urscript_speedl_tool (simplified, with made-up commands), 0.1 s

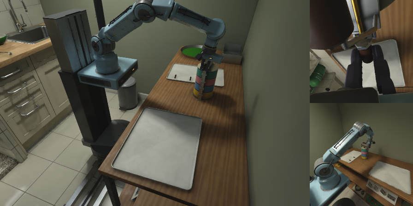R 250 427 857, -14 99 6, 87 15 -47, 14. Camera 659, 0 61 79, 100 0 0

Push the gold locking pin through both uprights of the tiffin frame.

speedl(in_tool([-0.007, -0.003, 0.003, -0.44, 0.03, 0.04]), a=5)
rq_move(255)
